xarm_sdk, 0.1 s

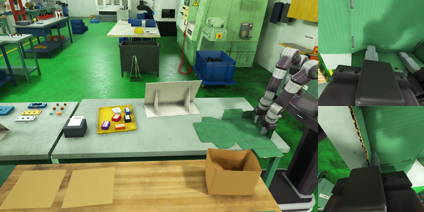R 345 -59 877, 6 -12 -99, 100 4 5, 7. L 364 71 876, -4 -26 -96, 5 -96 26, 0. Base. Camera 1157 1140 1695, -7 -87 -49, -100 7 2
right.set_servo_cartesian([345.2, -58.9, 876.9, 176.9, 6.8, 92.2])
right.set_gripper_position(65)
left.set_servo_cartesian([364.1, 70.8, 876.2, 165.1, 2.9, 2.3])
left.set_gripper_position(0)
base.move(0.0, 0.0, 0.0)

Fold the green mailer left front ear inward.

right.set_servo_cartesian([345.8, -58.5, 877.0, 177.0, 6.9, 92.1])
right.set_gripper_position(328)
left.set_servo_cartesian([360.3, 69.1, 875.4, 164.9, 3.2, 2.2])
left.set_gripper_position(2)
base.move(-0.1, -0.1, 0.0)
